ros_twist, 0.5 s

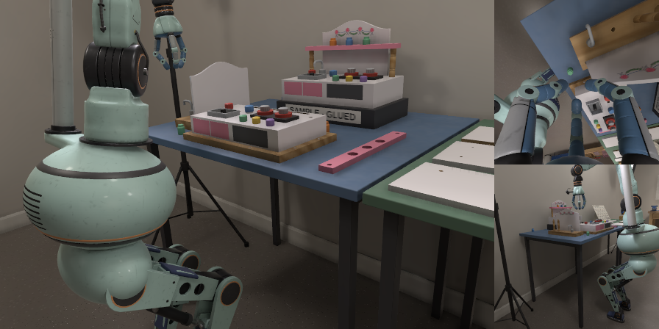R 274 233 981, 1 -11 -99, 59 -80 9, 32, tips 0 -24 146, 21 12 147, -21 12 147. Base. Camera -453 -860 1060, 65 69 -32, 71 -70 -7

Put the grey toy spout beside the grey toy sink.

twist: {linear: {x: 0.095, y: 0.038, z: -0.171}, angular: {x: -0.06, y: -0.02, z: -0.21}}
gripper: {position: 0.032}
thumb: {thumb_x: 0.000, thumb_y: 0.000, thumb_z: 0.000}
index: {index_x: 0.000, index_y: 0.000, index_z: 0.000}
middle: {middle_x: 0.000, middle_y: 0.000, middle_z: 0.000}
cmd_vel: {linear: {x: 0.000, y: 0.000}, angular: {z: 0.000}}
